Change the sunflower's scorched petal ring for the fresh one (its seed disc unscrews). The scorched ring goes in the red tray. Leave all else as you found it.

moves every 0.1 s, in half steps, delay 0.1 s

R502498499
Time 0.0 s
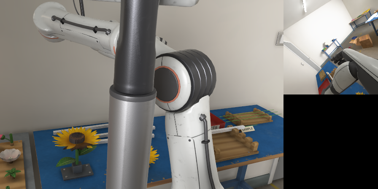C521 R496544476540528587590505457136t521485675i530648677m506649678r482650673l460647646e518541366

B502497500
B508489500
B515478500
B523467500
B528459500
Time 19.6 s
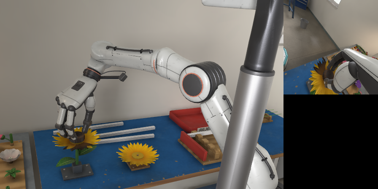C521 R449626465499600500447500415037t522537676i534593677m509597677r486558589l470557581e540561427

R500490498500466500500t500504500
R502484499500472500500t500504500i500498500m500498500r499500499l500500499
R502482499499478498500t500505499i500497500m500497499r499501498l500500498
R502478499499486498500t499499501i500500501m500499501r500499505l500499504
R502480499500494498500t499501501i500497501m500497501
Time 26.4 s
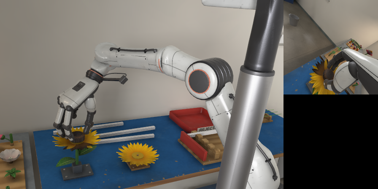C521 R449627465500600500429500429046t521532677i534597678m509602678r486557594l470556584e545555423

Rt501513497i499494498m500492497r500501497l500500497
Rt502522495i498489497m499488496r500500496l501500496
R502498499500496500500t502524494i498488497m499487496r500500496l501501496
R502498499500484500500i498488497r500500496l501501496
R500498498500470500500t502524494i499488497m500487497r500500496l501501496
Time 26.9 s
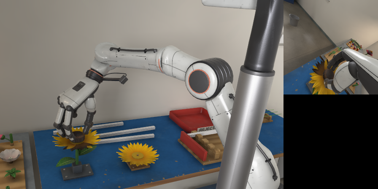C521 R449627465499600500431500427041t522535676i533595678m508599677r486557590l470556580e544556424

R500500500500464498500t501518496i499490498m500489498r500500496
R502500500499464498500t500511498i499493499m500493499r500501496l500501497
R502496500498466500500t499506499i499496500m500495499
R502490500498468500500t499501500i500499500m500498499r499502498
R502484499500474498500t499500500r499501501l500500502
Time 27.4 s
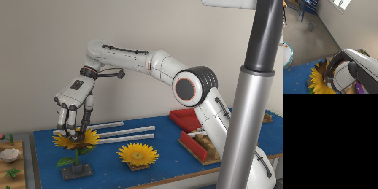C521 R449625465499600500458500409031t523542675i533592678m508596678r486558584l470558576e536566430

R502482499500480498500t499500500i500497500m500497500r499500503l500499503
R502476499498488500500t500501500r500500503
R502476499t500503500m500497500l501499502
R502484499500500498500t500500501i500498500m501498500r500499507l501499507
Rt499500501i500496500m501497501r500499507l501499506
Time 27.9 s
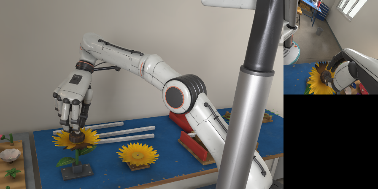C521 R449620465499600500470500405026t522544675i533589678m508592677r486558587l469557579e532571432

Rt499501501m500497501
Rt500503500i500496500m500496500
Rt500504500i500496500m500495500
Rt500497500i500507500m500503500
Rt500490500i500513500m500510500
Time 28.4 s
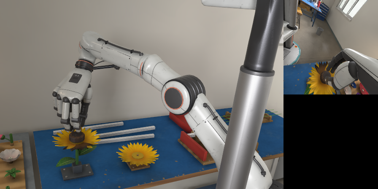C521 R449620465500600500470500405018t522546676i533583678m509586678r486557594l470556584e532571432

Rt500485500i500518500m500516500
Rt500483500i500518500m500517500
Rt500487500i500513500m500513500
Rm500507500
hold
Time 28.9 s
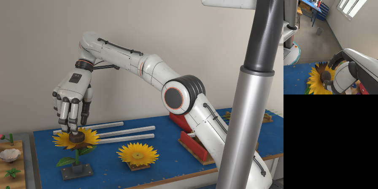C521 R449620465500600500470500405061t521526676i533608678m509608678r486557594l470556584e532571432

hold
hold
hold
R503506497500514500500
R501514496500526500500
R502514499500530502500
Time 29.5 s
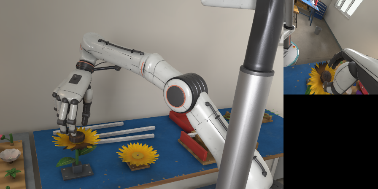C521 R449621465501600500460500408064t521524676i533609678m509609678r486557594l470556584e535567431

R502512499501530502500
R502512499501532502500
R500512498501532502500
R502514499501530502500
R503514497501528502500
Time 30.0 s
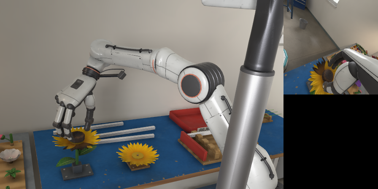C521 R448626465501600500435500424064t521524676i533609678m509609678r486557594l470556584e543558425

R502508499501518502500
R502500499
hold
hold
hold
hold
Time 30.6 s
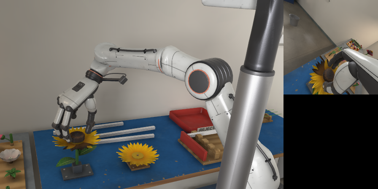C521 R449627465500600500429500429064t521524676i533609678m509609678r486557594l470556584e545555423

R499498498498500501500
R484494496489500510500
R468492496481500518500
R458494496484500517500
R449496488489500512500t497505500
R450500469t494512500
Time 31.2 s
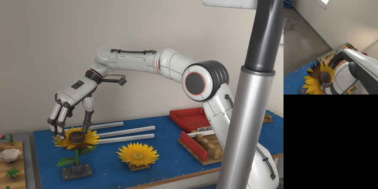C521 R442626464490599490430486430077t528511677i533609678m509609678r486557594l470556584e542560427

R458502455497498505500t490521500
R475504442t489533500
R489508436t489544499
R506508440t492553497
R520508449t499559497
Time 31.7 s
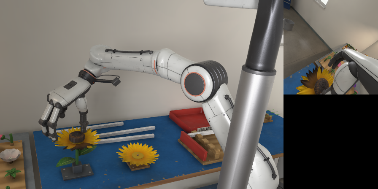C521 R440625457491599492430488430099t514489675i533609678m509609678r486557594l470556584e544555422

R528510470t508564495
R532518495t516560493
R526524521491498502500t514552492
R519522540497498495500t507512498
R514504551509500488500t501476506
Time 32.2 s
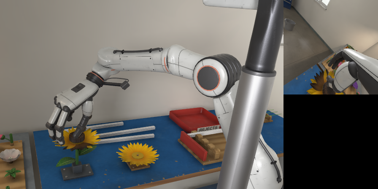C521 R447626456491599492430488429031t522557669i533609678m509609678r486557594l470556584e548553421

R507502545516500483500t499469507
R505508530512500486500t496463508
R505516514t495462507
Rt499482502
Rt500499500
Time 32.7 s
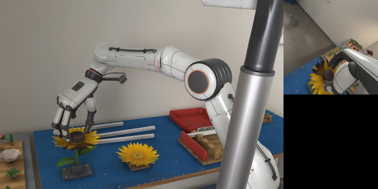C521 R448628465500600499429500429070t521518677i533609678m509609678r486557594l470556584e545556423

R502496499502500500500t501507500
Rt500507500
Rt500506500i500496500m500495500
Rt500505500
Rt500505500i500496500m500495500
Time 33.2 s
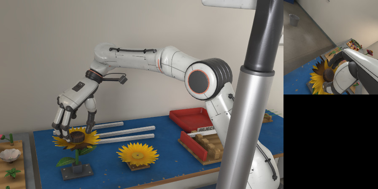C521 R449627465500600500429500429061t521524677i533607678m509607678r486557594l470556584e545556423

Rt500504500i500496500m500495500
Rt500504500i500496500m500495500
Rt500504500i500496500m500495500
Rt500505500i500496500m499500500
Rt500505500i500496500m500501500
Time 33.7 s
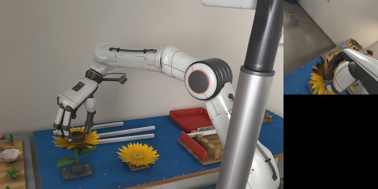C521 R448627465500600500429500429049t522531677i533601678m509601678r486557594l470556584e545555423

R502498499t499500500i500496501
Rt500499500i500496501
Rt500502500i501500500m500499500
Rt501512498i500496499m500495499r500500498l500500499
Rt501521495i499492497m500490497r500500496l500500496
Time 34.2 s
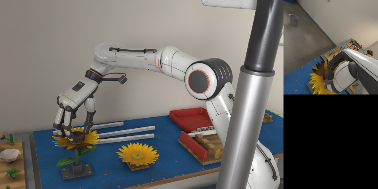C521 R448627465500600500429500429045t522533677i534597678m509601678r486557593l470556584e545555423

Rt502527493i498488497m499488496r500500496l501500496
R500498498500492500500t502525494r500500496l501501496
R500496498500476500500t502525494i498488497m499487496r500500496l501501496
R500496498500466500500t501525494r500501496
R500494498500464500500r500501496l501501497
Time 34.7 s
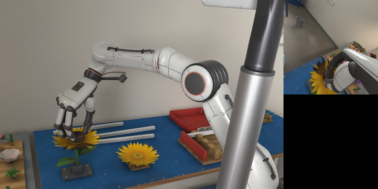C521 R449627465500600500441500419041t523535677i533596678m508599678r486557586l470557578e541559426

R501490496500464500500r500501496l500501497
R501486496498464500500t499523494i499490497m501490497r500501496l500501497
R500486498498470500500t500514496i500496499m501495498r499501497l500501497
R500484498498476500500t500505498i500501500m500498499r499502499l500501499
R502482499499484498500t500497501i500502501m500499500r499501501l500500501
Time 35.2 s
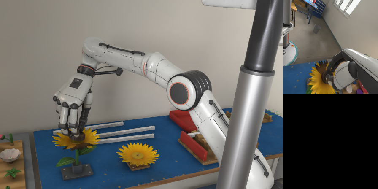C521 R448623465499600500467500406017t522552672i533588676m509592675r486559582l469559574e533569431

R502476499t500497502i500500501m500500501r500501502l501499502
R503478497t500500501m500499501r500500502l501499502
R503488497500500500500t499493503i501503502m500502502r500498511l501497510
Rt499498502i501499501m500498501
Ri501498501m500497501
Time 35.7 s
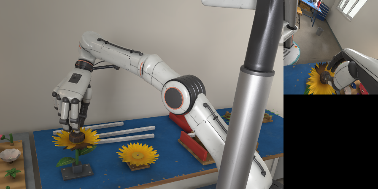C521 R448620465500600500470500405026t521544676i533591678m509593678r486557592l470555583e532571432

Rt500504501i500495500
Rt500504500i500495500m500496500
Rt500496500i500503500m500501500
Rt500489500i500510500m500507500
Rt500483500i500516500m500514500
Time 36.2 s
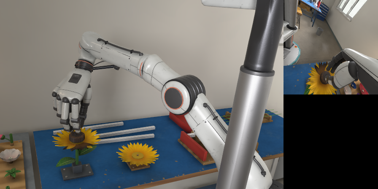C521 R448620465500600500470500405026t521544677i534590678m509591678r486557594l470555585e532571432

Rt500482500i500518500m500517500
Rt500486500i500514500m500514500
Rm500508500
hold
hold
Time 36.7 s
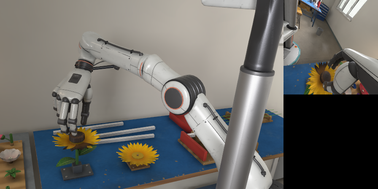C521 R448620465500600500470500405064t521524677i534609678m509609678r486557594l470555585e532571432

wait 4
R502506499500514500500
R502514499500526500500
R502514499500530502500
R502512499501532502500
R502512499501532502500
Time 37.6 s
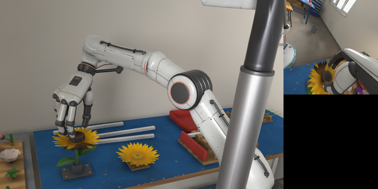C521 R448623465501600499453500412064t521524677i534609678m509609678r486557594l470555585e538563428

R502512499501532502500
R502514500501530502500
R504512501501528502500
R504508499502518500500
hold
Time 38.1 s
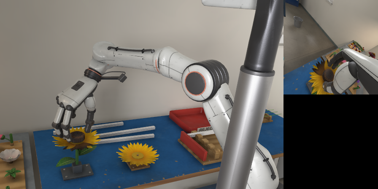C521 R449627465500600500430500429064t521524677i534609678m509609678r486557594l470555585e545556423

R500498498
hold
hold
hold
R499498498497500503500
R484494496489500512500
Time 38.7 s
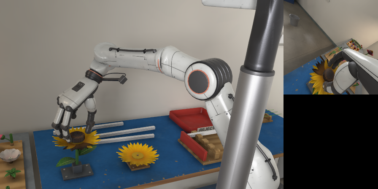C521 R448627465500600500429499429064t521524677i534609678m509609678r486557594l470555585e545556423

R470492497481500518500
R458494494484500517500
R450496486489500512500
R450500469t495511499
R458504455497498505500t491521499
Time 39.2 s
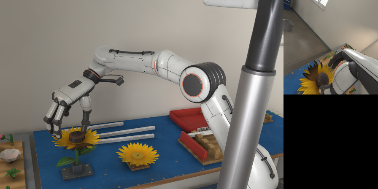C521 R439625463490599489430486431088t529500676i534609678m509609678r486557594l470555585e541560427

R475504442t490532499
R489506436t490542498
R507506438t494551497
R519506447t501558496
R527506465t511562495
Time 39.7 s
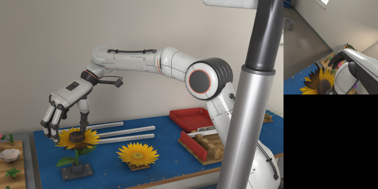C521 R442623455490599493430487430089t504500674i534609678m509609678r486557594l470555585e546553420

R532516494t518558494
R526522521492498500500t516553492
R520524542498498493500t507512499
R515506549509500488500t501477506
R508502543516500483500t498469508
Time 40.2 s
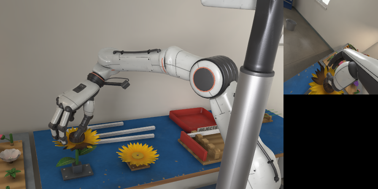C521 R448626460494600494430492429030t527558668i534609678m509609678r486557594l470555585e547554422

R505508530514500487500t494461508
R504514517t491459507
Rt496471503
Rt500498500
Rt501508500
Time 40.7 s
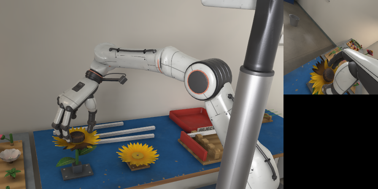C521 R449627465500600500429500429075t520513677i534609678m509609678r486557594l470555585e545556423

Rt501510500
hold
R501498496
hold
hold
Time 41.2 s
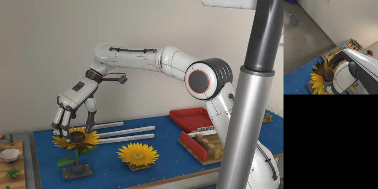C521 R448627465500600500429500429065t521523677i534609678m509609678r486557594l470555585e545555423

hold
R500504502t500505500i500495500m500495500
R499508506
Ri500495500m500495500
Rt500505500i500494500m500495500
Rt500505500m500495500
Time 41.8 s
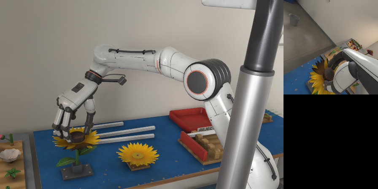C521 R448628466500600500429500429053t521528677i534603678m509603678r486557594l470555585e544556424

Rt500505500i500494500m500495500
Rt500500499i500498500m501500500
Rt501510498i499495499m500496499r500500498l500501498
Rt501519496i499492498m500492497r500500496l501500496
R502498499500498500500t502527494i499488497m499488496r500500496l501501496
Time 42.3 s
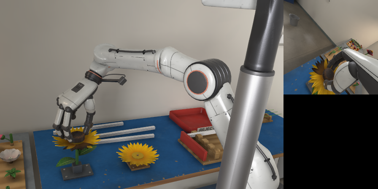C521 R448628466500600500429500429047t521532676i534599678m509601678r486557592l470556583e544556424

R502498499500484500500t502525494r500500496l501501496
R500496498500470500500t502526494i498487497m500488497r500500496l501501496
R500496498500464500500r500501496
R502494499500464498500r500501496l500501497
R502490499499466498500r500501496l500501497
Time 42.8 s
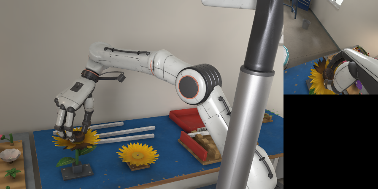C521 R448627466500600501450500414046t521533677i534598678m509600678r486558586l470557577e538563428

R502486499498468500500
R502484499500474500500m499488496r500501496l500501497
R502480499500480498500
R502476499
R502476499i499488497r499502498l500501498
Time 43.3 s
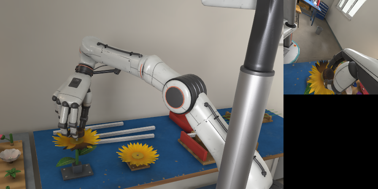C521 R448623466500600500469500405045t521533677i533598678m508600678r486559581l469558573e532571433

R503482497
hold
hold
hold
R521496524500504500500
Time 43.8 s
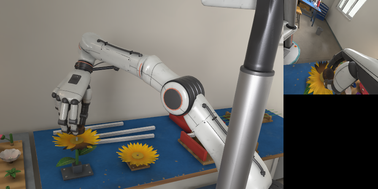C521 R448621466500600500469500405045t521533677i534598678m508600678r486560579l469559572e531572433

R539494551500510500500
R554492573500518500500
R561492581500524500500
R563492588500528500500
R563492588502528500500
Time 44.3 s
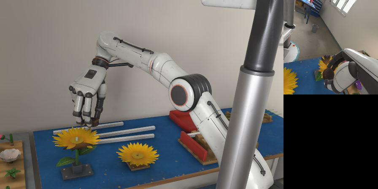C521 R461619485500600499452499412045t521533677i534598678m508600678r486560579l469559572e539571440

R563496586502528500500
R562502583502530500500
R554530573502528500500
R543558558502528500500
R526584535502524500500
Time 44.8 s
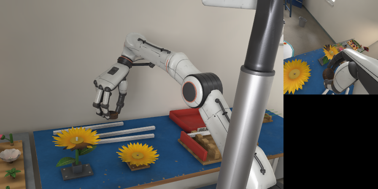C521 R476626506500600499430499428045t521533677i534598678m508600678r486560579l469559572e549571446

R511596513502520500500
R502604500504512501500
R500602498504504501500
R500592498
R501578496
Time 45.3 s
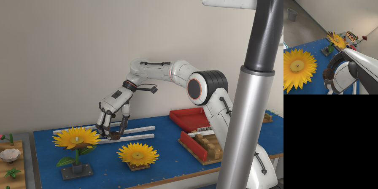C521 R478653509500600499423499436045t521533677i534598678m508600678r486560579l469559572e551570447

R499556496
R499540496
R500526498
R502518499
R502508499
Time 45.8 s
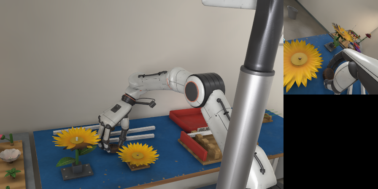C521 R477664508500600500423500436045t521533677i534598678m508600678r486560579l469559572e550572448

hold
hold
R500502498t501513498i499494499m500494499
R500500498t500499500i500499500m500499500
R502498499i500501500m500501500
R503494497t500499500i500502500m500502500
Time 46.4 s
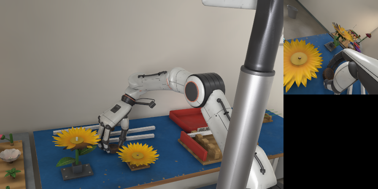C521 R477664508500600500423500436048t522531677i534599678m508601678r486560579l469559572e550572448

R503482497t500499500i500502500m500502500
R502464499t500498500i500503500m500503500
R502444499t500492500i500508500m500508500r500500504l501498505
R500428498t500487500i500513500m500513500r500498505
R500414498t500484500i500517500m500516500r500498510l501497508
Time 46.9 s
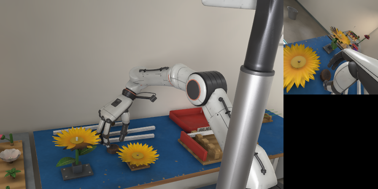C521 R477653508500600500424500436065t521524677i534608678m508610678r486560583l469558576e551569446

R502404499t500483500i500518500m500517500r500498507l500499505
R503402497501498502500t500483500i499518500m500517500r500500505l500500504
R502402492505498503500t500482500i499517500m500518500r500500503l501500502
R495404480510496509500t500483500i500517500m500518500r500500503l501500502
R483410467513494514500t500484498i500512500m500517499l501500502
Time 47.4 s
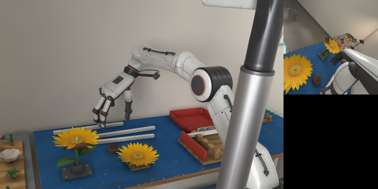C521 R476627507496600505425500434121t521495677i534638679m509638678r486558591l469556582e554563441

R470430447515492514500t500489498i500507500r500499502l500500502
R457452430517492516500i500506499m500505500
R452478418517490516500l501499501
R451494416516490518500r500500501l501499501
R447506415518490519500
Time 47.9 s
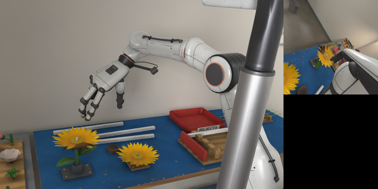C521 R464616489480596519430500428136t521484675i534646678m509649678r486557594l470555584e559549422

R449508415518492519500
R450512418514492518500
R455516425513492515500
R462518437510494511500
R469516449506496508500
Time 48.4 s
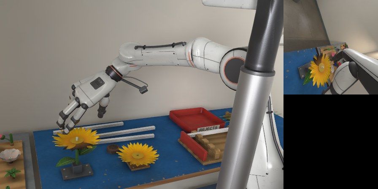C521 R450620469466589531435502424136t521485675i534646678m509649678r486557594l470555585e563543408

R484508473
R496502491
hold
R502500500500500502500
hold
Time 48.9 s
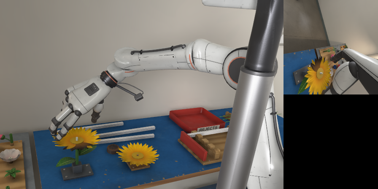C521 R447622466464588532436501423136t521485675i534646678m509649678r486557594l470555585e564542406

hold
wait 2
R502498500
R501498502
hold
hold
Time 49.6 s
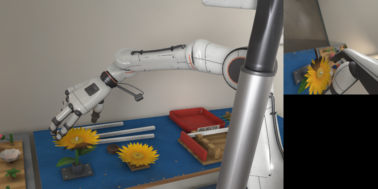C521 R447622466464588531436501423136t521485675i534646678m509649678r486557594l470555585e563542406

hold
Rt500499500i500503499
Rt500493497i499511495m500504497r500500503
Rt499482491i498521489m499516490r498507528l501499514
Rt499473483i497530478m498527480r495547560l497517549
Rt502473480i497530475m497526478r495604553l490572561
Rt501481484r498612520l485621518
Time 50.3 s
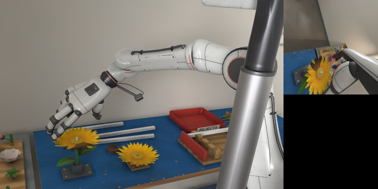C521 R447622466464588531436501423136t521457659i530675660m507674660r481602655l467574636e563542406

Rt502490490i499509489m499510490r501576492l488603483
Rt498496495i500504495m500507494l497549473
Rt499499498r501514493l500512487
R502502499t499504502i500493506m500496505r500503501l503498502
R504512499t500505503i500493506m500495505r500500503l502497504
